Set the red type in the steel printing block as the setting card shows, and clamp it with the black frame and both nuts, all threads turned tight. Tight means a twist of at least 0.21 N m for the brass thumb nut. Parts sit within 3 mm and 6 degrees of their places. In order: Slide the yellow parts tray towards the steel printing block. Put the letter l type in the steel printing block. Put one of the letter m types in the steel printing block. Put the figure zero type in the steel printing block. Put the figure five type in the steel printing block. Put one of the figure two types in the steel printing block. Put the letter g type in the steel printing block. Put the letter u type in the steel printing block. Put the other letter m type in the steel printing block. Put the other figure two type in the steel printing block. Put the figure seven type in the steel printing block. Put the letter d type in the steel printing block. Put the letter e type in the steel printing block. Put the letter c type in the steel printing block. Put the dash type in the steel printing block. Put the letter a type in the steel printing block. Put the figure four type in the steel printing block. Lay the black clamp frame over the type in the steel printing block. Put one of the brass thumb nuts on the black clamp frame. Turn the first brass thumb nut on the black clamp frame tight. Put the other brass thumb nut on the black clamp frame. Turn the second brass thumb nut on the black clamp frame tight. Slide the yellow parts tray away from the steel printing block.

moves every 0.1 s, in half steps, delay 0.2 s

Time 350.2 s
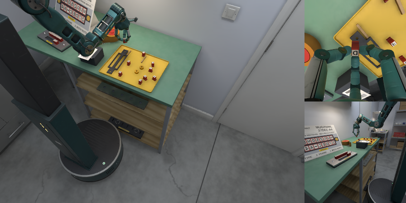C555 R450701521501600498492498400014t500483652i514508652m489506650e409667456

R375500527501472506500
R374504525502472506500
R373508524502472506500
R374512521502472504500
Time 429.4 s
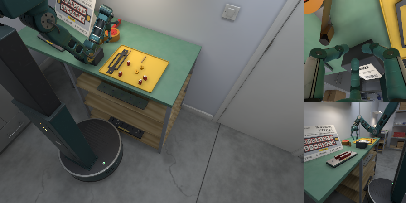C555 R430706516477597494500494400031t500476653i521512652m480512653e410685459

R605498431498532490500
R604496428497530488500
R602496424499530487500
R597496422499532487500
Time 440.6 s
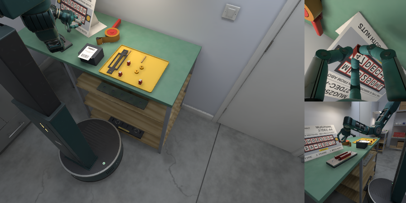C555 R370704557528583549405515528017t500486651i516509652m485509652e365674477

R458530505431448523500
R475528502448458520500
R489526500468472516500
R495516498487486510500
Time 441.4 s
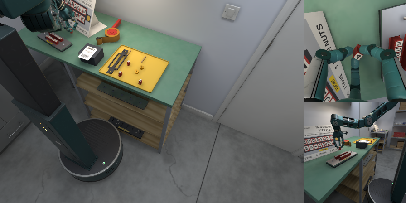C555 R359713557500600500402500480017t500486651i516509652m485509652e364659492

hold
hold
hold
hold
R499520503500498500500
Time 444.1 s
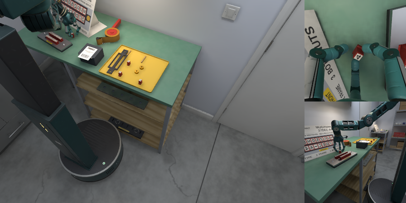C555 R359724558501600500402501478033t500475653i522512653m479512653e364658493

R498448501502504504500t500502500i499499500m501499500
R499440503503516507500t500502499i497498499m503498499
R499462509510542518500t500499501i502501501m498501501
R497492519517568530500
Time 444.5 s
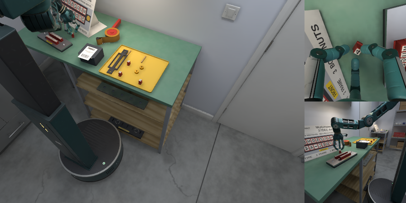C555 R358715558499600501402499481027t500478652i519511652m482511652e365659493

R495510524521580534500t500499501
R492514527521582534500
R491516525519582533500
R492516523516584532500
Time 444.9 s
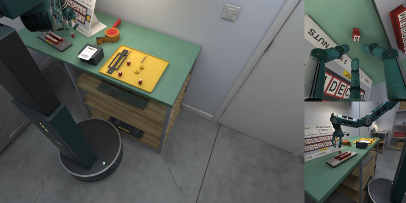C555 R357714563482596519407477529029t500477653i520511652m480511652e370660494

R493512518513584531500
R491506515511584530500
R494502507504586529500
R496498502497588529500
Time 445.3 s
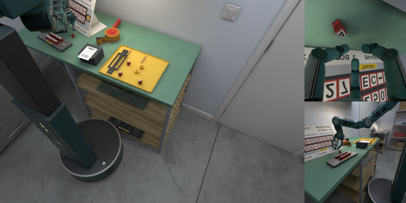C555 R354716568480588543450453573029t500477653i520511652m480511652e373663492

R498492494492586527500
R497488488488586527500
R500482480481586528500
R503478477477584527500
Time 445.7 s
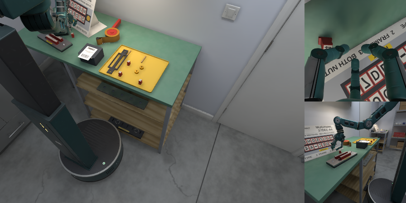C555 R354715568494587550515452586029t500477653i520511652m480511652e375665490

R506476473474582526500
R506476469471582528500
R507480471469580529500
R507488475470574526500
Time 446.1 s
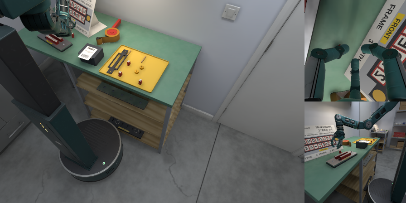C555 R354710562503594534573475563029t500477653i520512652m480511652e378666490

R504508483478552520500
R503522492488530512500
R503518497
R500506500499502503500
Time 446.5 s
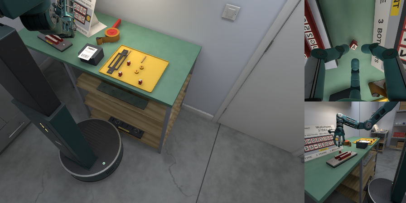C555 R355710557498599515597498525029t500477653i520512652m480511652e381668489

hold
R502500499500500500500
R502504499
R500520500
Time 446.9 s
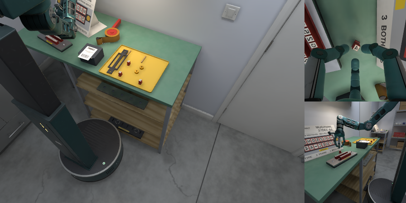C555 R355712557496599514598501522029t500477653i520512652m480511652e382668489

R500538500499502498500
R500542500
R500536500
R500530500
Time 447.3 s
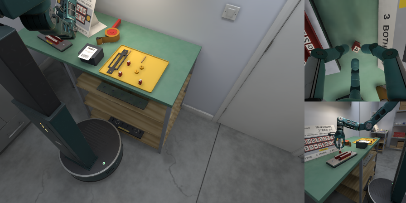C555 R355717557497599513598500521029t500477653i520512652m480511652e382669488

R502524499
R502514499
hold
hold
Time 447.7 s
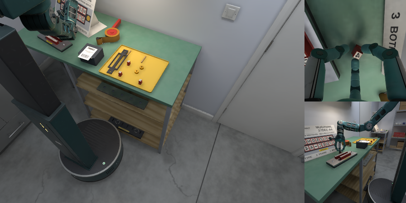C555 R356724557497599513598500521029t500477653i520512652m480511652e382669487

hold
Rt500506500i495497500m505497500
Ri491495500m509495500
Rt500506500i495497500m505497500
Rt500506500i500500499m501500500
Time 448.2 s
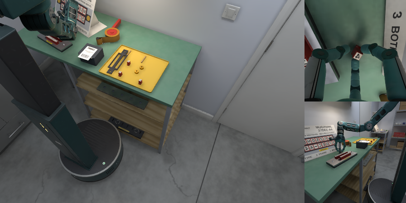C555 R356724557497599513598500521021t500482653i516509653m484509653e382669487

Rt500502498i495497497m505497497
Rt500502498i493496497m507496497
hold
hold
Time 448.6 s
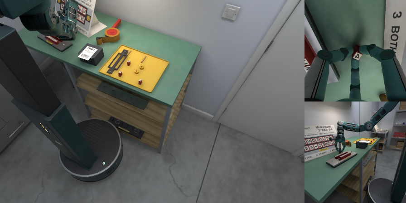C555 R356724557497599513598500521016t500486651i516509653m485509653e382669487

hold
hold
hold
hold
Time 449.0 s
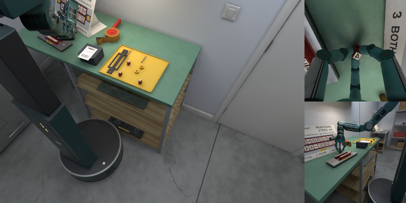C555 R356723557497599513598500521016t500487651i515509653m485509653e382669487

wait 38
R500492500
R500476500
R494456501499506498500
R485434500497516497500
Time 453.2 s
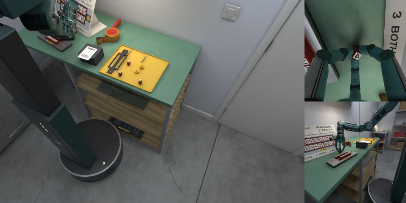C555 R356722557497599513598500521016t500487651i515509653m485509653e382669487

R456428495491530495500
R415440488487546495500
R384458484488554497500
R374472480494552501500
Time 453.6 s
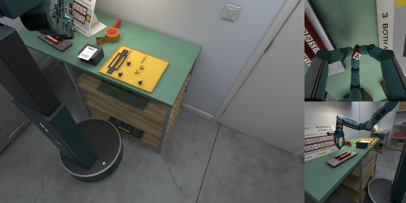C555 R349709556502600509600497504016t500487651i515509653m485509653e375667489

R375486477501550502500
R377498476505552502500
R400518479508548503500
R440538486508538503500
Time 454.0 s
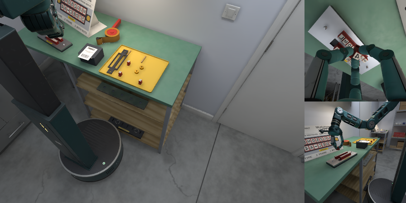C555 R318704551505600504592497460016t500487651i515509653m485509653e360665485

R473538494505524502500
R493520499503510501500
R502506499502502499500
hold
